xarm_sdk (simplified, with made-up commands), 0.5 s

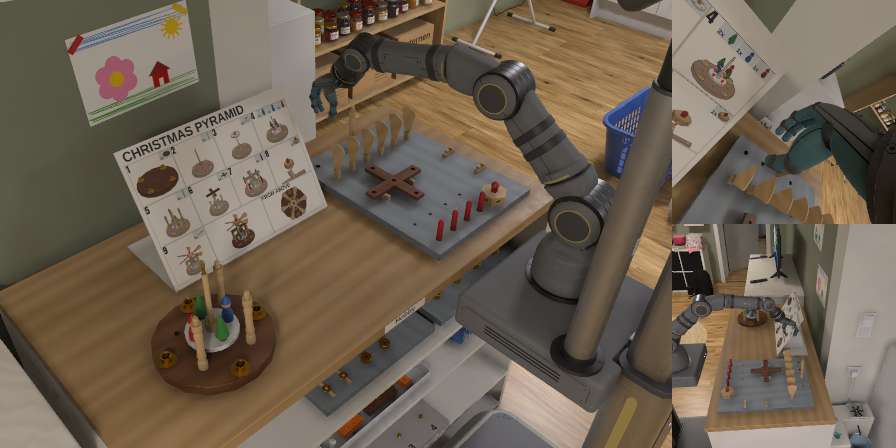R 676 62 207, 4 -3 -100, 99 -11 4, 30, tips 13 18 104, 20 61 105, 6 61 105. Base. Camera -308 984 971, 56 -54 -63, -69 -72 1
arm.set_servo_cartesian([675.9, 61.9, 206.6, 177.7, 1.2, 83.8])
arm.set_gripper_position(318)
arm.move_thumb(12.5, 18.0, 104.5)
arm.move_index(20.3, 60.8, 105.4)
arm.move_middle(5.5, 60.8, 105.5)
base.move(0.0, 0.0, 0.0)

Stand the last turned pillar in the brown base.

arm.set_servo_cartesian([724.0, -68.0, 181.7, 175.4, 0.1, 81.1])
arm.set_gripper_position(317)
arm.move_thumb(12.8, 17.9, 104.5)
arm.move_middle(5.5, 60.8, 105.4)
base.move(0.0, -0.1, 0.0)
